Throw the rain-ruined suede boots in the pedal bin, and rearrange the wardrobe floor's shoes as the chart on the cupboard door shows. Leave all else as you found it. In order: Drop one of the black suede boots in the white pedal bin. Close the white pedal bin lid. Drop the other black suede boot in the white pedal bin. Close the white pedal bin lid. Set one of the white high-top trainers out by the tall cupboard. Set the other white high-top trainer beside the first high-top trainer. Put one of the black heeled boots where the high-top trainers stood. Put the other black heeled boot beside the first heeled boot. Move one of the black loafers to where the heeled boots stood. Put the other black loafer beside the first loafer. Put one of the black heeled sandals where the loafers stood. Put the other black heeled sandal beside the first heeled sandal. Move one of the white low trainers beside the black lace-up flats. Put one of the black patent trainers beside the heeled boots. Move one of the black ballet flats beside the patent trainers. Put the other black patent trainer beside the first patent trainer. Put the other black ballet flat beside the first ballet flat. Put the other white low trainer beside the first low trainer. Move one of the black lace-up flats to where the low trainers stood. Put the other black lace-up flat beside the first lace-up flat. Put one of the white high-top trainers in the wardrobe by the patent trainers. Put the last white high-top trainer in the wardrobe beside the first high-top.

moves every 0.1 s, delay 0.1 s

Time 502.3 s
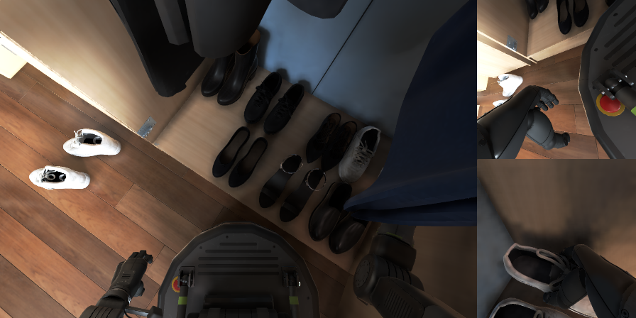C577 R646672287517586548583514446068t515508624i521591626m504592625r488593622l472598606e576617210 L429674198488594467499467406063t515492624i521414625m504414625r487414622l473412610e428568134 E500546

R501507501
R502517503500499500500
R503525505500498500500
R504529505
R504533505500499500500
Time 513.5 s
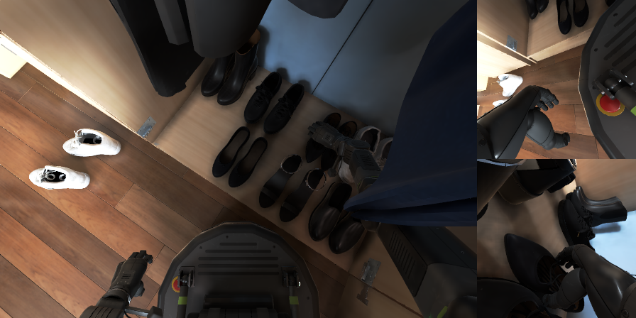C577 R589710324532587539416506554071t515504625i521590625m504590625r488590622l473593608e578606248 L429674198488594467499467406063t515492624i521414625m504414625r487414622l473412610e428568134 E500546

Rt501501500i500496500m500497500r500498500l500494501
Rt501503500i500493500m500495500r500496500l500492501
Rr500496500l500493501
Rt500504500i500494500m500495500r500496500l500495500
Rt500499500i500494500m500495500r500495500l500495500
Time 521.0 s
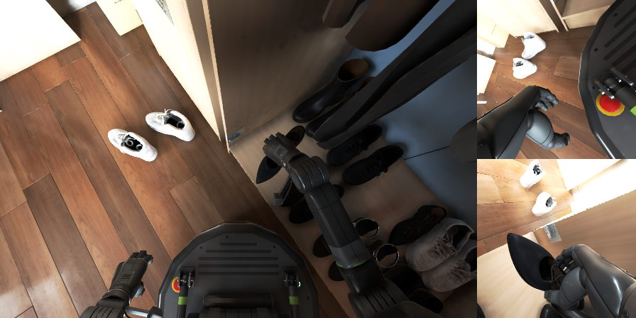C577 R535667294530592524423508564047t515512624i521576625m504574625r488571621l472571609e573617199 L430675198489594467499467406063t515492624i521414625m504414625r487414622l473412610e429568134 E500546

hold
hold
hold
R500499500
R499502501500501500500
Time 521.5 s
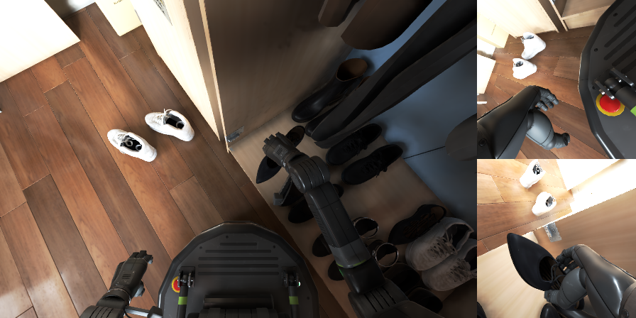C577 R534667294530592524423508564047t515512624i521576625m504574625r488571621l472571609e573617199 L429675198488594467499467406063t515492624i521414625m504414625r487414622l473412610e428569134 E500546

R497508504501503499500t503541488r500496500e498501505
R494515508502505499500e498501510
R492522511502507499500e497502515
R490527513502508498500e494502519
R490530515503508498500r501495499e494502524
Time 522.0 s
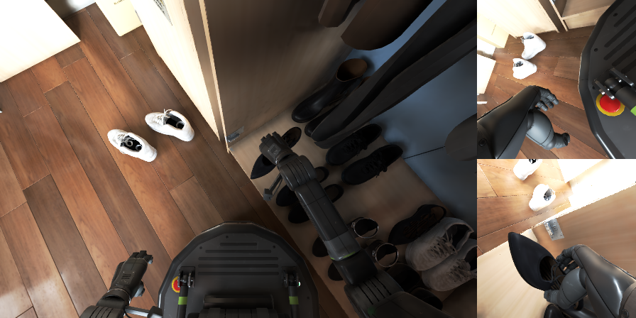C577 R532675298533591523429508570047t515512624i521576625m504574625r487570622l472571609e572618203 L429675198488594467499467406063t515492624i521414625m504414625r487414622l473412610e428569134 E500546

R491531517503508498500e494501528
R494531518503507497500e494500531
R496528519503506497500e495499532
R499524518503505498500e496497531
R503521517502503498500e498496529
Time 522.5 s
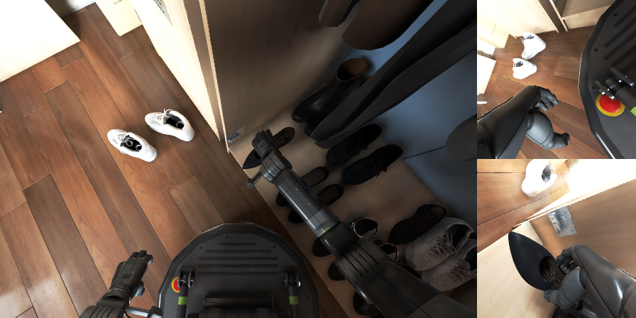C577 R529692307541588523440508579047t516512624i521576625m504574625r488570622l472571609e568618218 L429675198488594467499467406063t515492624i521414625m504414625r487414622l473412610e429568134 E500546

R505516516502502498500e499495526
R506512512e499495520
R505506509501501499500e500496513
R503502504e500498507
R501500501501500500500
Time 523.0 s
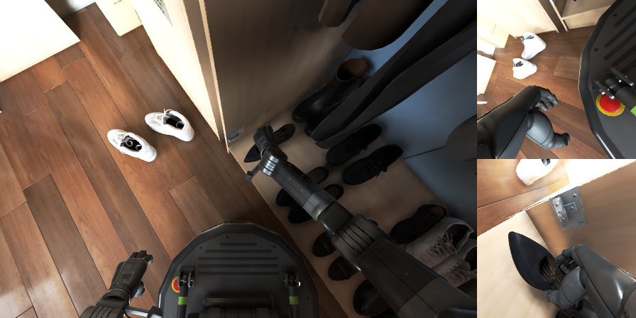C577 R531699314545586524442508581047t516512624i521576625m504574625r488570622l472571609e567616230 L429675198488594467499467406063t515492624i521414625m504414625r487414622l473412610e429568134 E500546

hold
hold
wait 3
R500498499
hold
hold
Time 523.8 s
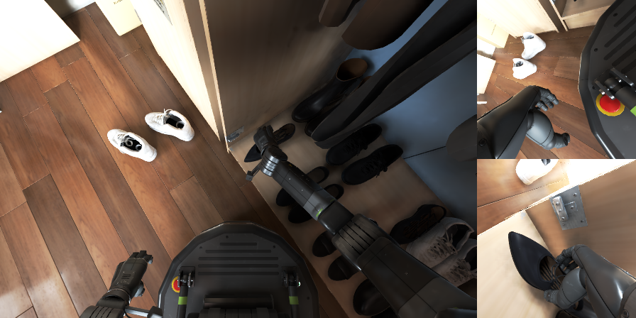C577 R531699314544586524442507581047t516512624i521576625m504574625r488570622l472571609e567616231 L429675198488594467499467406063t515492624i521414625m504414625r487414622l473412610e429568134 E500546

Rt501541488r500495499
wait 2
R501501503500499500500
R503505506500498500500
R503510508500498500500
R503513507500498500500
R502514506
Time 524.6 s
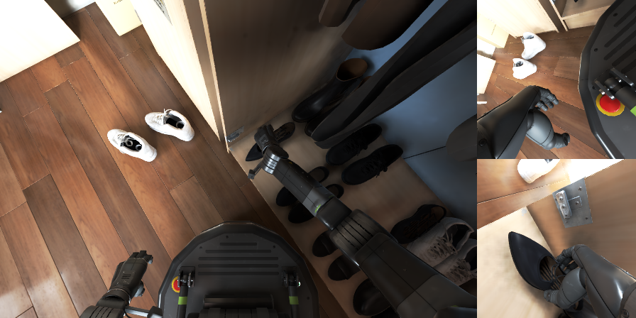C577 R532703317544586525440507580047t516512624i521576625m504574625r488570622l472571609e566615233 L429675198488594467499467406063t515492624i521414625m504414625r487414622l473412610e429568134 E500546

R502514504500499500500
R500512502
R500510500t500535491i500480495m500488496r500496499
R499504500t499515499i500491499m500495499r500498500
Rt500499500i500501500m500501500r500501500
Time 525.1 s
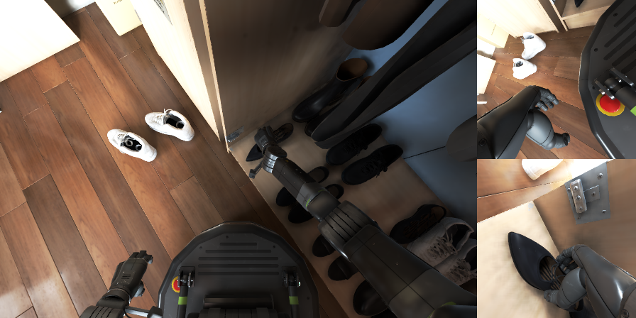C577 R533710318543586525439507579048t516512624i521576625m504574625r487570622l472571609e559614237 L429675198488594467499467406063t515492624i521414625m504414625r487414622l473412610e429568134 E500546

R500499499l500501500
Rt500500499i500502500m500502500r500502500l500503500
Rt500500499i500502500m500502500r500503500l500504500
Rt500498500i500504500m500505500r500505500l500506500
Rt499500500i500505500m500507499r500511500l501508500
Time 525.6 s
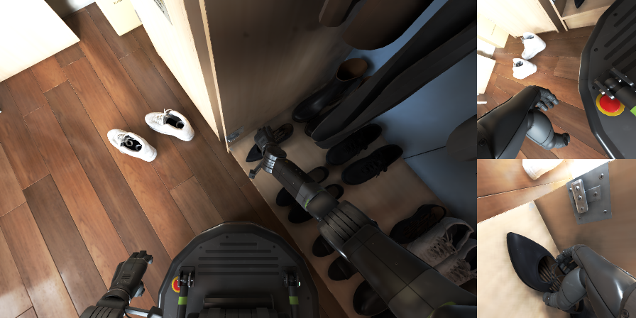C577 R533710318543586525439507579056t516507624i521580625m504577626r487573622l472574609e559614238 L429675198488594467499467406063t515492624i521414625m504414625r487414622l473412610e429568134 E500546

Rt499503501i500504500m500504500r500509499l500507500
R500493500t499505501i500501500m500501500r500505499l500506500
R498486499t500505500i500498500
R496477498t500503500i500499500r500499500
R495470496t500509499i500496500m500498499l500501500
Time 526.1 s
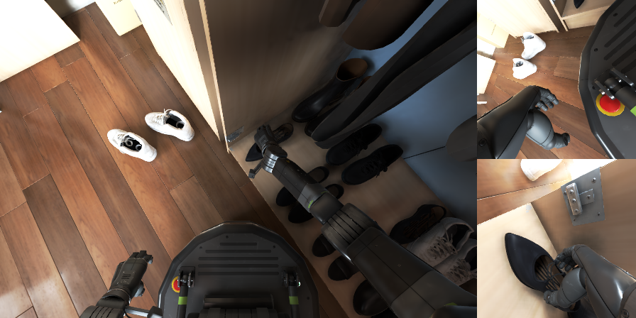C577 R532706318543586525439507579056t515511625i521583625m504582626r487582621l473583609e561615236 L429675198488594467499467406063t515492624i521414625m504414625r487414622l473412610e429568134 E500546

R495464496t500501500i500499500m501500500r500500501
R495461496r500501500e522499493
R496465497m500501500
R497470497
R498480498
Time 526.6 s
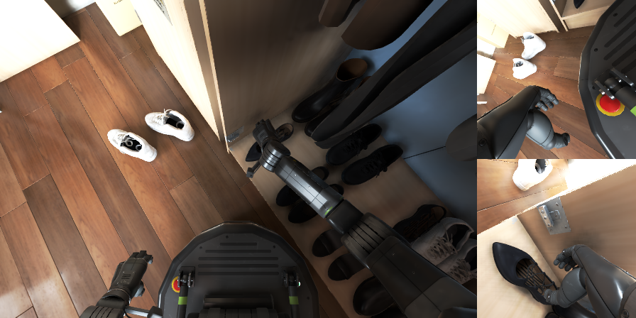C577 R529688316543586525439507579053t515513624i521581625m504581625r487582621l473584609e572615231 L429675198488594467499467406063t515492624i521414625m504414625r487414622l473412610e429569134 E500546

hold
hold
hold
hold
R500499501
hold
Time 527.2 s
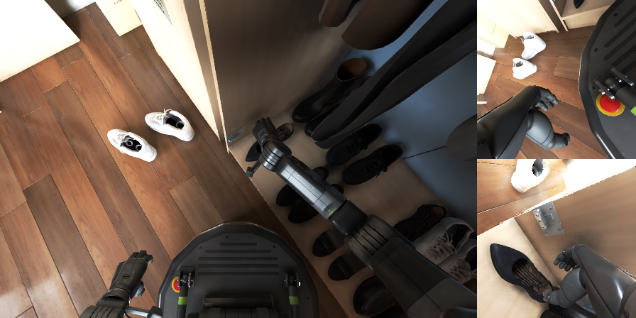C577 R529685316544586525439507579054t515513624i521581625m504582625r487582621l473584609e574615231 L429675198488594467499467406063t515492624i521414625m504414625r487414622l473412610e429569134 E500546

R500498501
hold
hold
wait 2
R502500498499500500500
R505502495498500501500e502501495
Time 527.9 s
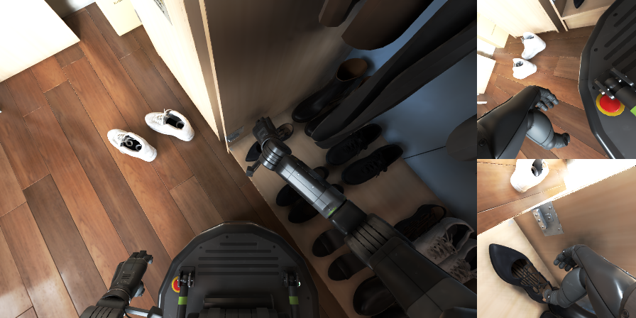C577 R529685316543586525439507579054t515513624i521581625m504582625r487582621l473584609e574615231 L429675198488594467499467406063t515492624i521414625m504414625r487414622l473412610e429569134 E500546

R509504492496499501500e502502490
R514506488493499502500e502503485
R519507485492499502500e503503481
R524508481492499503500e504504477
R528507480493498503500e505503474
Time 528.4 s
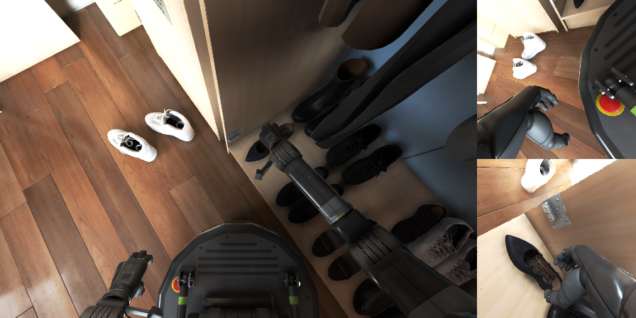C577 R536688310541590516438514577054t515513624i521581625m504582625r487582621l473584609e575616225 L429675198488594467499467406063t515492624i521414625m504414625r487414622l473412610e429569134 E500546

R534507478493497504500e505503470
R539505477495497504500e505501468
R544503476497497504500e506500466
R549500477499496503500e506498466
R553497476501496502500e506497465
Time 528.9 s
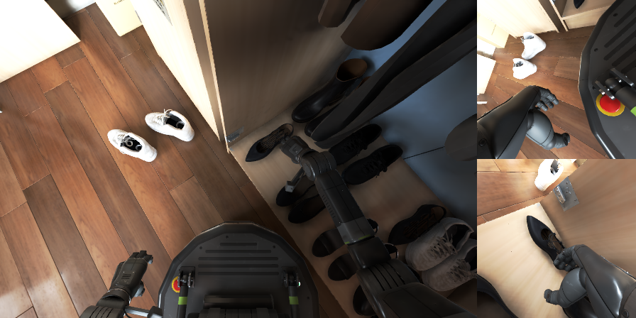C577 R556692298533594510433516572054t515513624i521581625m504582625r487582621l473584609e578617209 L429675198488594467499467406063t515492624i521414625m504414625r487414622l473412610e428569134 E500546

R556493476504497500500e506495465
R558491476506497497500e505493466
R558488477506497496500e505492469
R555486479506498495500e505492473
R550485480506498494500e504492476
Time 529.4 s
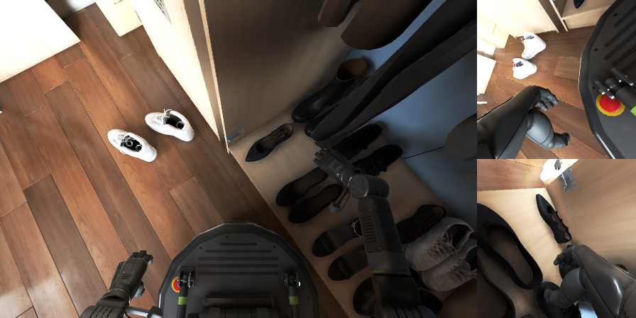C577 R586687286534592519429512570054t515513624i521581625m504582625r487582621l473584609e582614191 L429675199488594467499467406063t515492624i521414625m504414625r487414622l473412610e428569134 E500546

R544484482506498493500e503492478
R535486486505499494500e502493483
R526489489504499495500e501495488
R516492493503499496500e500497492
R507496497501500498500
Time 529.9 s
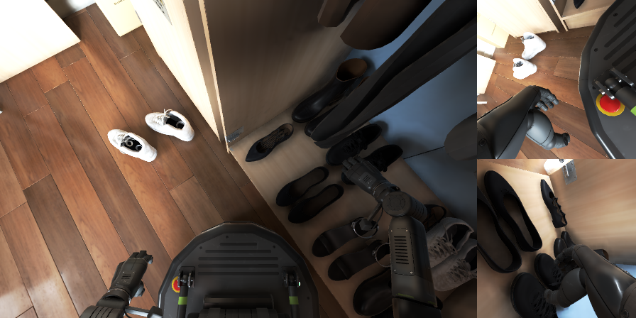C577 R606680278542586529428512569054t515513624i521581625m504582625r487582621l473584609e584610181 L429675199488594467499467406063t515492624i521414625m504414625r487414622l473412610e428569134 E500546

hold
hold
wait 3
R499500499
hold
hold
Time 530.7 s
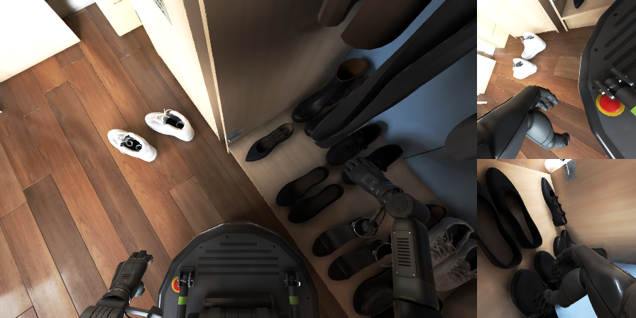C577 R607680278543585529429513569054t515513624i521581625m504582625r487582621l473584609e584609180 L429675199488594467499467406063t515492624i521414625m504414625r487414622l473412610e428569134 E500546

hold
B499499498
B492493487
B482484469
B472476452
B466471441
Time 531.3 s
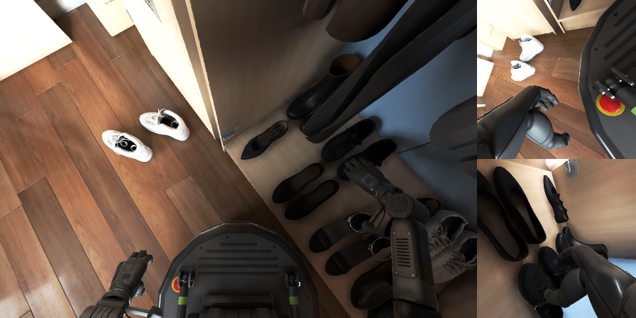C577 R607679277544585529429513569054t515513624i521581625m504582625r487582621l473584609e584609179 L430675198489594467499466406063t515492624i521414625m504414625r487414622l473412610e429568134 E500546

B464470438
B466471441
B472477452
B482485469
B493494487
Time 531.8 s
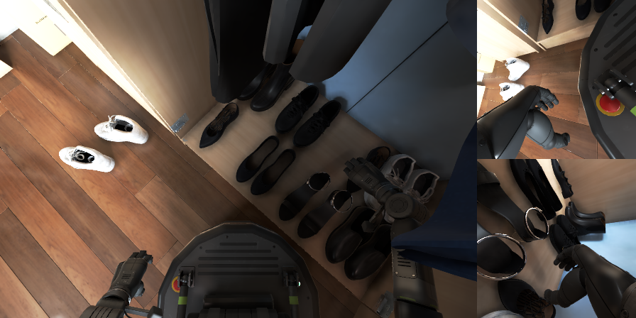C577 R606680278543586529429512569054t515513624i521581625m504582625r487582621l473584609e583609180 L429675199488594467500467406063t515492624i521414625m504414625r487414622l473412610e428569135 E500546

hold
hold
hold
hold
hold
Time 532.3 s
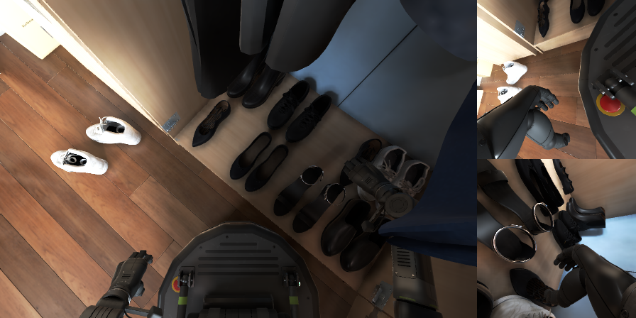C577 R607680278543585529429513569054t515513624i521581625m504582625r487582621l473584609e584609180 L429675198488594467499467406063t515492624i521414625m504414625r487414622l473412610e428569134 E500546

hold
R501500501t500499500
R506503505500499500500t500497500i500503500m500502500r500502500l500502500
R512506510499497500500
R517509513499497500500m500502500
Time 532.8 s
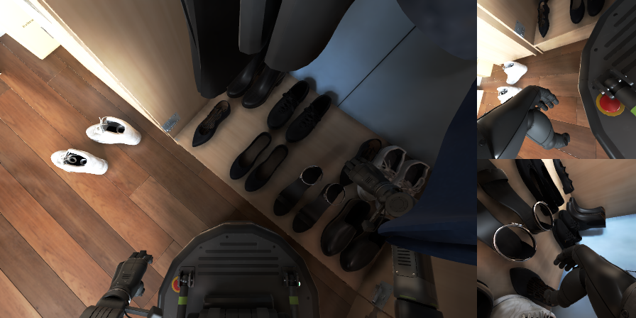C577 R608681279543585529428513569055t515512624i521582625m504582625r487583621l473585609e585609181 L429675199488594467499467406063t515492624i521414625m504414625r487414622l473412610e428569134 E500546

R519511514499497500500
R520513514500497500500
R521513515500497500500
R520513515499497500500
R519512515500497500500
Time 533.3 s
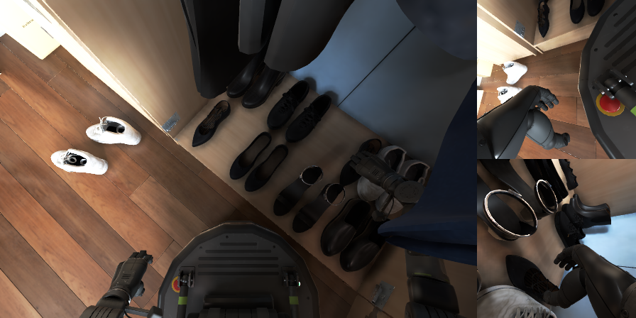C577 R618687286541586531425513564059t515510624i521584625m504584625r487584621l473586609e593609193 L429675198488594467499467406063t515492624i521414625m504414625r487414622l473412610e428569134 E500546

R517511513500497500500
R514510510
R508505506
R502501502
hold
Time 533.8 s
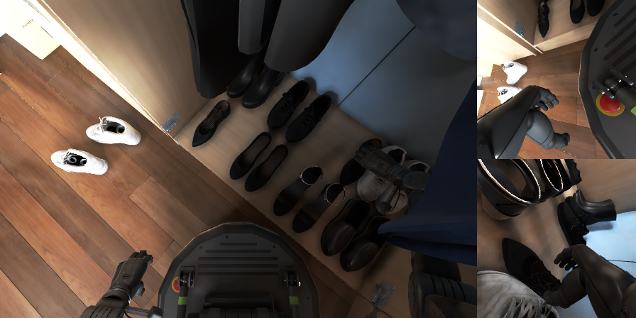C577 R626693292540586532422514561059t515510624i521584625m504584625r487584621l473586609e597609205 L429675198488594467499467406063t515492624i521414625m504414625r487414622l473412610e428569134 E500546

hold
R499502501500500499500t500497500i500502500m500503500r500503500l500503500
R498507502t500494500i500505500m500506500r500506500
R498513504
R500515505r500503500l500502499
